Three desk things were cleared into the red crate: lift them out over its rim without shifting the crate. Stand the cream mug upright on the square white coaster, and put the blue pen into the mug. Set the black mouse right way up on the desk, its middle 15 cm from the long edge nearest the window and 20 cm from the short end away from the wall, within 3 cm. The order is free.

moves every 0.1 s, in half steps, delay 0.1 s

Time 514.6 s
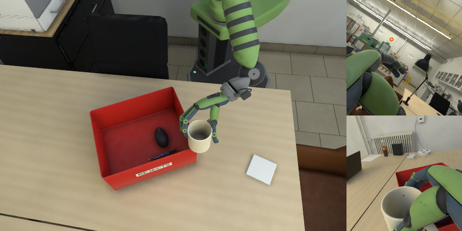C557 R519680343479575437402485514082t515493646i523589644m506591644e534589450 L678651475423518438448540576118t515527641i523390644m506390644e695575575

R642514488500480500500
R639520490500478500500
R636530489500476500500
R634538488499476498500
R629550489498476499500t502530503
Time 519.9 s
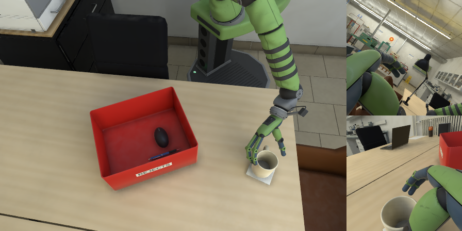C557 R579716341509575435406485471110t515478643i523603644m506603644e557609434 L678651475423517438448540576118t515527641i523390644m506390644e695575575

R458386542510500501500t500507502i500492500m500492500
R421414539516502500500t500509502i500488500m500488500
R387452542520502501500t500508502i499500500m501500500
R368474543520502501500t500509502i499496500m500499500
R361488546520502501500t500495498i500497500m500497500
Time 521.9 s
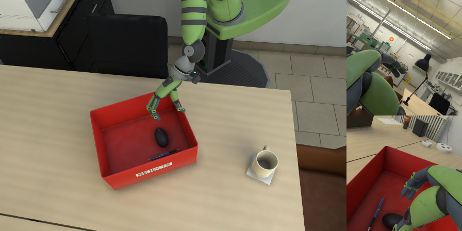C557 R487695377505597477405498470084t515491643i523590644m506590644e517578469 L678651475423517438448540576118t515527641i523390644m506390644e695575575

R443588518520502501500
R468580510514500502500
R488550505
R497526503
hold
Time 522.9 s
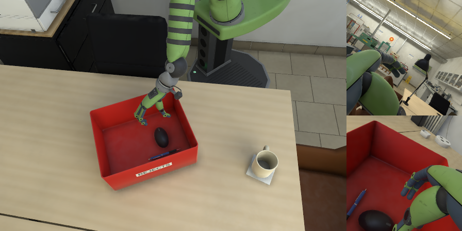C557 R474712381504599490404501471084t515491643i523590644m506590644e513587459 L678651475423518438448540576118t515527641i523390644m506390644e695575575

R512584472
R510592472
R509590473
R507578481
R505564489
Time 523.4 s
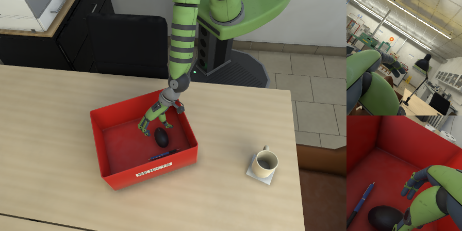C557 R476726376504599491404501472084t515491643i523590644m506590644e513598449 L678651475423518438448540576118t515527641i523390644m506390644e695575575

R503550497
R501540502
R501526504
hold
R499502502
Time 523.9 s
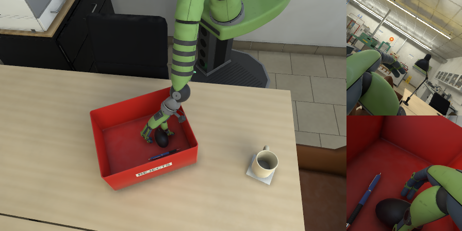C557 R477739374504599490404501472084t515491643i523590644m506590644e514606442 L678651475423518438448540576118t515527641i523390644m506390644e695575575

Rt500502500i500498500m500497500
Rt500504501i500495500m500495501
Rt500504501
Rt500505501i500495500m500495500
Rt500504501i500495500m500495500
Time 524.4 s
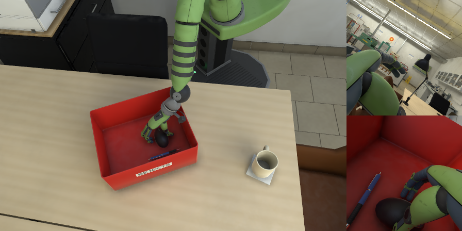C557 R476739374504599490404501472078t515494644i523587644m506588644e514606442 L678651475423518438448540576118t515527641i523390644m506390644e695575575

Rt500504501i500495500m500495500
Rt500505501i500495500m500495500
Rt500499500i500495500m500495500
Ri500495500m500495500
Rt500506501i500496499m500499500
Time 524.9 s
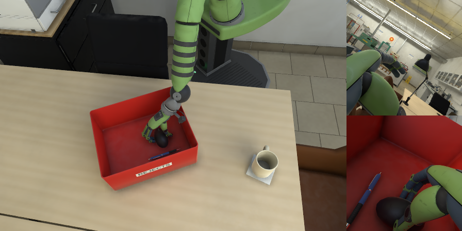C557 R476739374504599490404501472066t515500645i523580644m506581644e514606442 L678651475423518438448540576118t515527641i523390644m506390644e695575575

Ri500498499
Rt500509502
Ri500497500m500499500
Rt500505501
Rm500498500
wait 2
R499496502t500502501i500498500m500499500
Rt500505501i499496499m500498500
R499494502t500506501i499495499
hold
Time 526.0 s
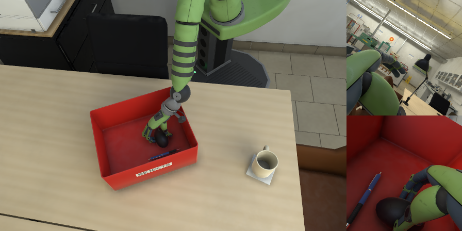C557 R476739374504599490404501472064t515501646i523579644m506580644e514606442 L678651475423518438448540576118t515527641i523390644m506390644e695575575

hold
hold
hold
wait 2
Rt500502501i500498500m500499500
Rt500499500i500499500m500499500
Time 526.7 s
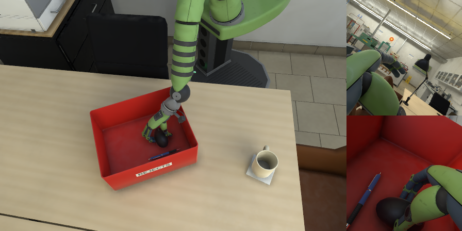C557 R476739374504599490404501472063t515501645i523578644m506580644e514606442 L678651475423518438448540576118t515527641i523390644m506390644e695575575

Ri500501500m500501500
Rt500498500i500502500m500502500
Rt500498500i500503500m500503500
R501498502t500497499i500503500m500504500
Ri500504500
hold
Rt500504501i500495500m500495500
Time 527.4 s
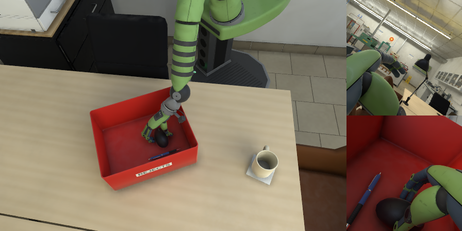C557 R477739374504599490404501472072t515497644i523583644m506585644e514606442 L678651475423518438448540576118t515527641i523390644m506390644e695575575

Ri500495500
Rt500504501i500495500m500495500
Rt500503500i500495500m500495500
Rt500498500i500495500m500499500
Rt501511502i499493499m500496499
Rt501526503i499486496m500492497
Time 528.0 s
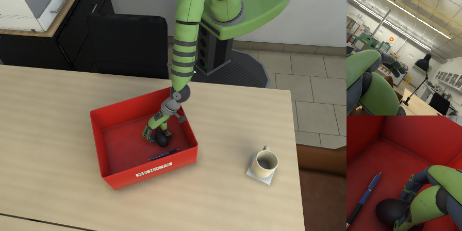C557 R476739374504599490404501472064t515499645i523577644m506579644e514606442 L678651475423518438448540576118t515527641i523390644m506390644e695575575

Rt502539503i498479494m500488497
Rt501536502i498478494m500488497
Rt502537501i498475493m500485496
Rt502536501
hold
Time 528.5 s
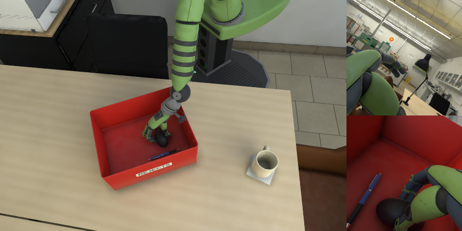C557 R477739374504599490404501472057t514505646i524576644m507579644e514606442 L678651475423518438448540576118t515527641i523390644m506390644e695575575

hold
R499476502
R499448502
R499408502500498500500
R501378502500496500500t504535501
R505356503
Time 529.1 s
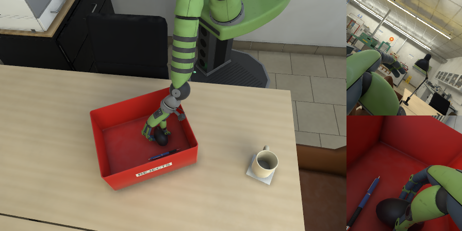C557 R476733374504599490404501472057t513505646i524576644m507579644e514602445 L678651475423518438448540576118t515527641i523390644m506390644e695575575

R513350506500494500500
R528352512500494500500
R547360519500492500500
R576378527500492500500
R600400537
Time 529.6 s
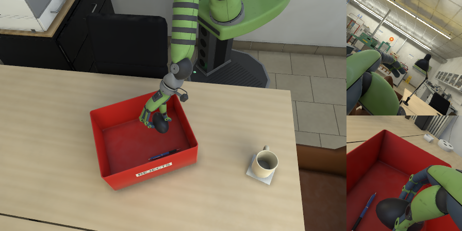C557 R480705375504599490405501468057t514505646i524576644m507579644e515586461 L678651475423518438448540576118t515527641i523390644m506390644e695575575

R621432543501494498500
R632460548501494498500t504535502i497475493m499485496
R640486550501494498500
R642502550502494501500
R644510551502494501500
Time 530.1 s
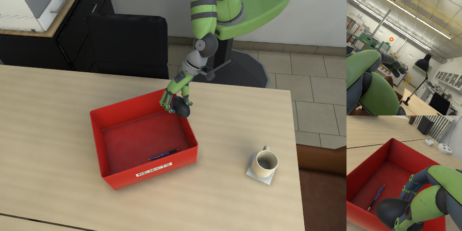C557 R503692383505599490407501464057t515505646i523577644m506579644e519575473 L678651475423518438448540576118t515527641i523390644m506390644e695575575

R642514550502494501500
R642514550500494500500
R642516550
R642516550500494500500
R642518550
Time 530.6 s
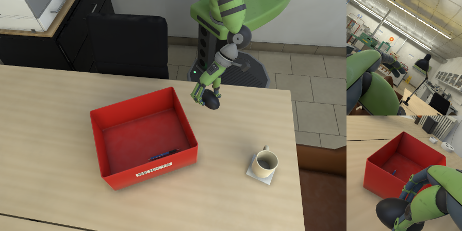C557 R531695393505599490408500460057t515505646i523576644m506578644e525573474 L678651475423518438448540576118t515527641i523390644m506390644e695575575

R640526550501494498500
R638536549501494498500
R631552545501494498500
R621570543500494500500
R602594536500494500500e565556414
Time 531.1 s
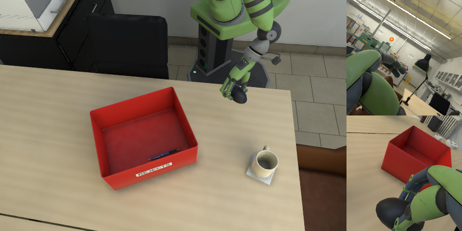C557 R559701402505599491410501457057t515505646i523577644m506578644e533576467 L679651475423518438448540575118t515527641i523390644m506390644e695575575

R583614531500492500500
R556630521501492498500
R535636516
R516622509501496498500
R507600506
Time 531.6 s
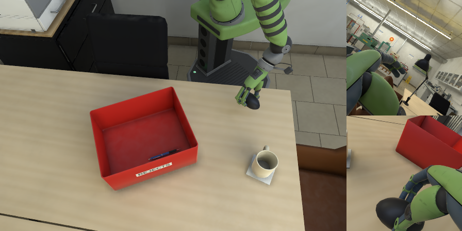C557 R575723407506599491412501453057t515505646i523577644m506578644e546589449 L679651475423518438448540575118t515527641i523390644m506390644e695575575

R501572502
R499552502
R499532502
hold
hold
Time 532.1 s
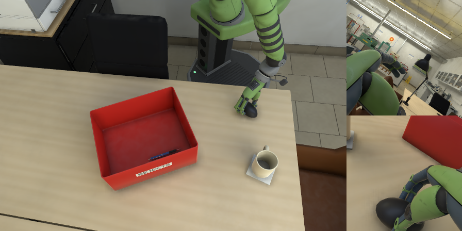C557 R576739408506599492412501452057t515505646i523577644m506578644e552600440 L679651475423518438448540575118t515527641i523390644m506390644e695575575

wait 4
R498498501
Rt502534501
hold
hold
Rt502525502i498481496m500489498
Rt501508501i499494499m500496499
Rt501500500i500501500m500501500
Rt500499500i500501500m500501500
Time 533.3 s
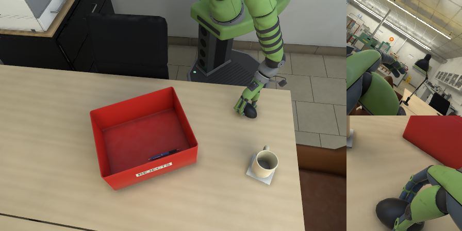C557 R576740408506599491412501452058t515504646i523577644m506579644e553600440 L679651475423517438448540576118t515527641i523390644m506390644e695575575

Rt500499501i500501500m500502500
Rt500499500i500502500m500502500
Rt500495499i500507499m500505499
Rt500490497i500510499m500508499
Rt500492498i500508500m500506500
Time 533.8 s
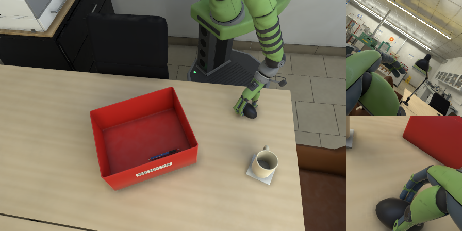C557 R576739408506599491412501452069t515499645i523583644m506584644e553600440 L679651475423517438448540576118t515527641i523390644m506390644e695575575

Rt500496499i500503500
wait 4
R499472502
R497442503
R497400505
R495372509500502500500
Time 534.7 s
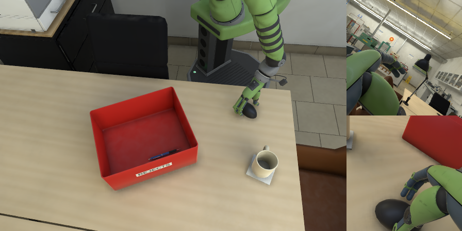C557 R576737408506599491412501452080t515493644i523588643m506589644e552598441 L679651475423517438448540576118t515527641i523390644m506390644e695575575

R496354507500506500500
R494350507500514500500t500503501i500497501m500497500
R480356497502526499500t500508502i500491501m500491500
R463370484503538497500t500511502i500488500m500488500
R433396465503546497500t500511501i500488499m500488499
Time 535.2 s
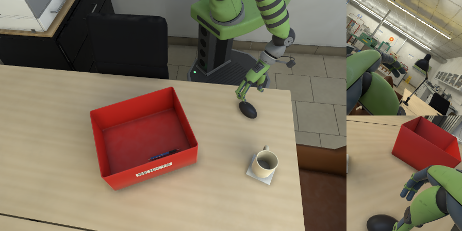C557 R574710409506599490409501458073t515496645i523585644m506585644e543581458 L679651475423517438448540576118t515527641i523390644m506390644e695575575

R406424450503550497500t500510501i500487500m500487500
R382452437503550497500t500511501i500488500m500488500
R372472430501548496500t500512501i500490500m500490500
R366484429501546498500t500505500
R366492427501544498500t500504500m500497500
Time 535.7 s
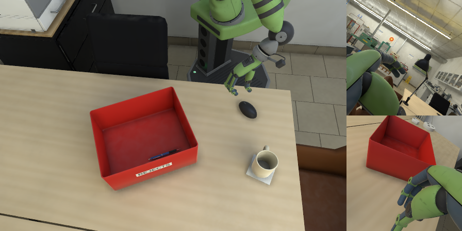C557 R557695399506599491401505489036t515514647i523565644m506565644e534576465 L679651475423517438448540576118t515527641i523390644m506390644e695575575

R366496427501544498500t500501500m500499500
R364498426501544498500t500505500i499497499m500498499
R364498428501542498500t500501500i499500500m500499500e470538459
R364498428501542498500t500504501i500497500m500499500
R366498429501542498500t499500500i501501501m500501501
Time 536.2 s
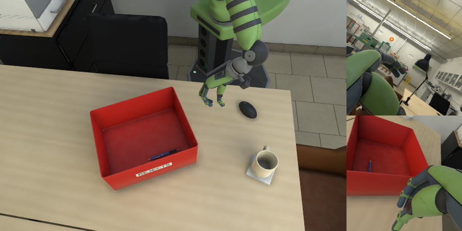C557 R530694384504599490402506519027t515519647i523561643m506562643e529582460 L679651475423518438448540575118t515527641i523390644m506390644e695575575

R366498429501544498500m500501500
R368500429501544496500t500499499i500502500
R366504429499546496500
R370516430499546496500
R375532433501548498500
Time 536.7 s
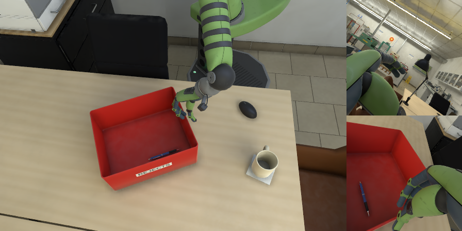C557 R504694369504599490413508548027t515520647i523562644m506563644e523593449 L678651475423518438448540575118t515527641i523390644m506390644e695575575

R388554439501550498500t500499500
R400574446501552498500
R422596458501552498500
R442610470499550498500
R465606482499540498500
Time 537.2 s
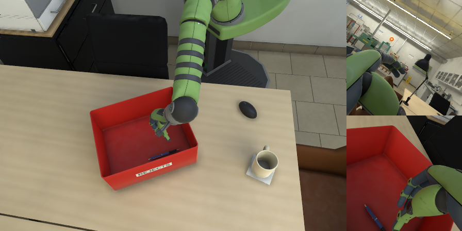C557 R481705357502600490434509575027t515520647i523562644m506563644e517620433 L678651475423518438448540575118t515527641i523390644m506390644e695575575

R481588493499530498500
R492554498500518500500
R497526503500510500500
hold
hold
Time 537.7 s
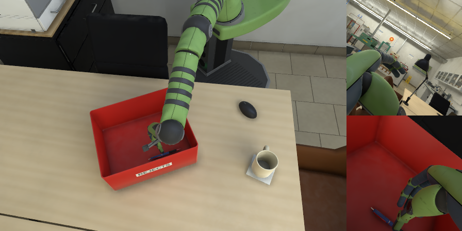C557 R477722354502600490451509587028t515520647i523562644m506563644e515643427 L678651475423518438448540576118t515527641i523390644m506390644e695575575

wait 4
R501496502
hold
hold
R501518502501496498500
R499542502501494496500
R499570502501490496500
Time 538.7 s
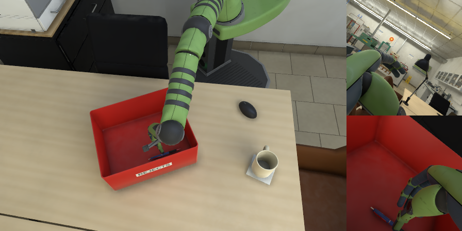C557 R477723354502600490451509587028t515520647i523562644m506563644e515643427 L678651475423518438448540576118t515527641i523390644m506390644e695575575

R500584500501490496500
R500576500501490496500
R499560502
R499540502
R501528502
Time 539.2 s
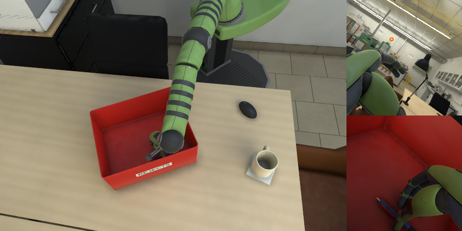C557 R477737354505600492446510584028t515520647i523562644m506563644e515654426 L678651475423518438448540576118t515527641i523390644m506390644e695575575

R501516502
hold
R501508502
Rt500505500i500497501m500496501
hold
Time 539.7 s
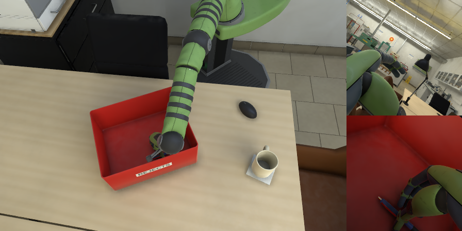C557 R477739354505600492446509584027t515520647i523561643m506562643e515657426 L678651475423517438448540576118t515527641i523390644m506390644e695575575

Rt500505500m500496501
Rt500505500i500497501m500495500
Rt500505500i500497501m500495500
Rt500505500i500496501m500495500
Rt500504500i501496501m500495500
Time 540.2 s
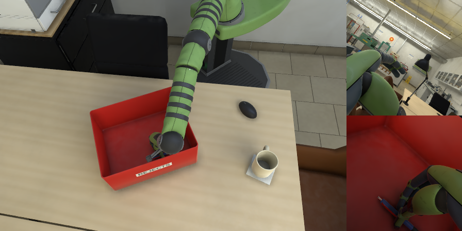C557 R476739354505600492446509584012t515527647i523555643m506554644e515657426 L678651475423518438448540576118t515527641i523390644m506390644e695575575

Rt500504500i501496501m500495500
Rt500499500i500501501m500495500
Rm500498500
Rt500504500i500498499
Rt501510500i500496499m500500499
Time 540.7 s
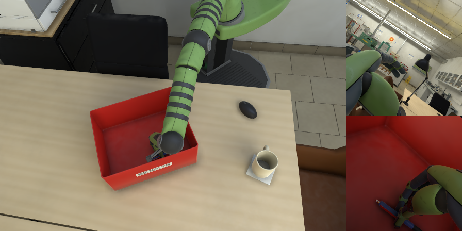C557 R476740354505600492446510584008t515527646i523552643m506549644e515657426 L678651475423518438448540576118t515527641i523390644m506390644e695575575

Rt501513500i499494498m500499499
Rm500498499
hold
hold
R503484505500498500500
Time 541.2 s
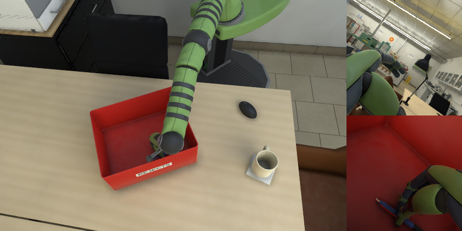C557 R477740354505599491446510584005t515529647i523550643m506549644e515657426 L678651475423518438448540575118t515527641i523390644m506390644e695575575

R503458505497498503500
R503422505492492508500e485382517
R503388505484488514500m500496498
R506368508478484519500
R508356510476482520500
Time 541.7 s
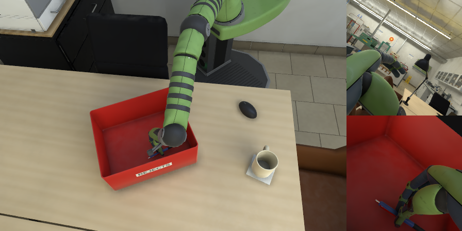C557 R477728354501599487442511581005t515530647i523550643m506550644e513642428 L678651475423518438448540576118t515527641i523390644m506390644e695575575

R512352509475480522500
R514352508473480524500
R530360504472478526500
R546370500469478529500
R569388496468476529500
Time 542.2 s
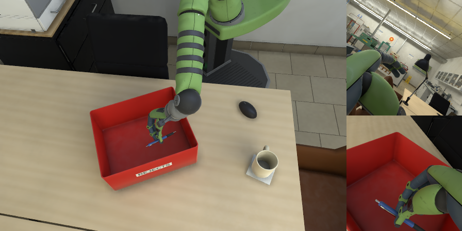C557 R479700354488594468429515569005t515530647i523550643m507549644e515609440 L678651475423518438448540576118t515527641i523390644m506390644e695575575

R589408491468476529500
R611434488468476529500
R626458484469476529500
R638482481470476527500
R643500478470478525500
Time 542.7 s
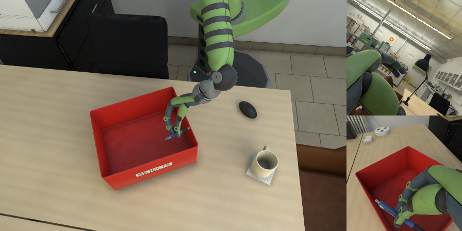C557 R495685350478583448417513555005t515530647i523550643m507549644e525592450 L678651475423518438448540576118t515527641i523390644m506390644e695575575

R645512477473480524500
R645518477473480524500
R645518475473480524500
R645520477473480524500
R643520476473480524500
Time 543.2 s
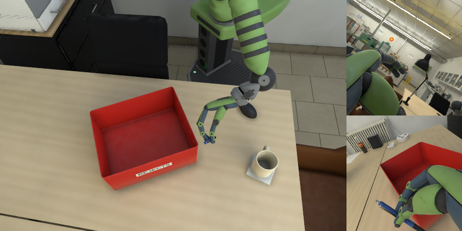C557 R526686344474565428408506539005t515530647i523550643m507549644e538593446 L678651475423518438448540576118t515527641i523390644m506390644e695575575

R643520476473480524500
R643520476473480522500
R643520476473480522500
R641522476473480522500
R639520477473480522500
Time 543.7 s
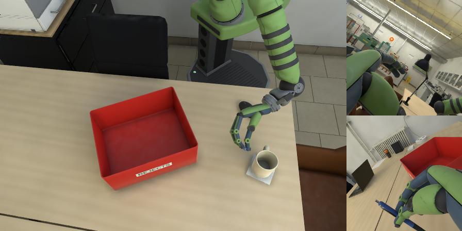C557 R555689338476547415403497525005t515530647i523550643m507549644e555602439 L679651475423518438448540575118t515527641i523390644m506390644e695575575

R619518480476482519500
R595514484481486516500
R561508489
hold
R510500501498498501500
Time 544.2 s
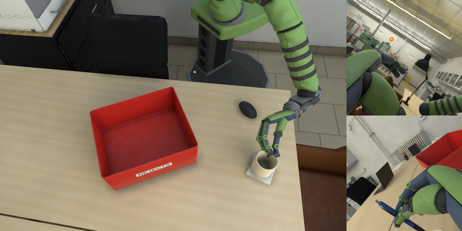C557 R576692334480533408402489517005t515530647i523550643m507549644e572613435 L679651475423518438448540575118t515527641i523390644m506390644e695575575

hold
R499498502
hold
Ri500496499m499496498
hold
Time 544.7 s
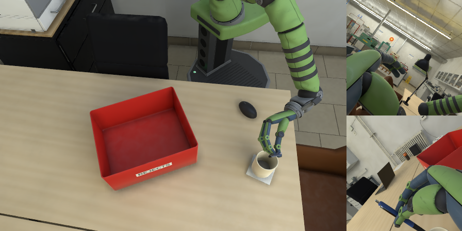C557 R577692333481532407402488516005t515530647i523550643m507549644e573614435 L679651475423517438448540575118t515527641i523390644m506390644e695575575

R498500501
R496500501
hold
hold
hold
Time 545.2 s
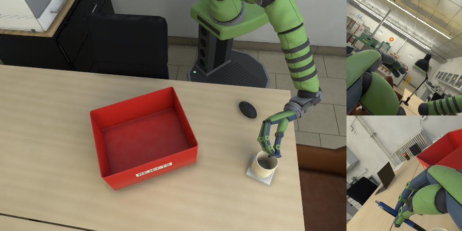C557 R576692333481532407402488516005t515530647i523551644m506549644e572614435 L679651475423517438448540576118t515527641i523390644m506390644e695575575

R498518506
R500542508
R499568512
R499580512
R498584514
R498578514
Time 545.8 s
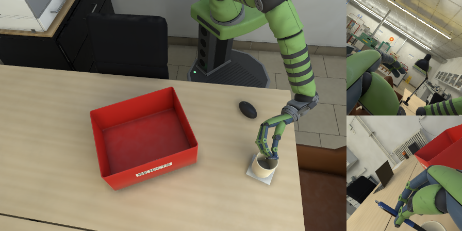C557 R576701334481532407402488516005t515530647i523551644m506549644e574619433 L679651475423517438448540576118t515527641i523390644m506390644e695575575

R499566512
R499550510
hold
R499512504
hold
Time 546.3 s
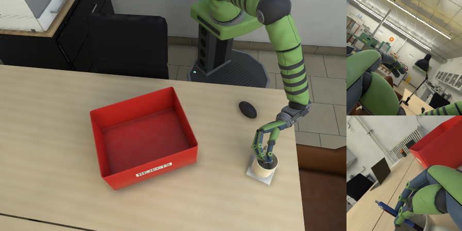C557 R576713336481532407402488516005t515530647i523551644m506549644e577628430 L679651475423518438448540575118t515527641i523390644m506390644e695575575

hold
hold
Rt501507500i499497499m500497499
Rt500502500i500499500m500499500
R499498502t500499500i500501500m500501500
Rt500499500i500501500m500501500
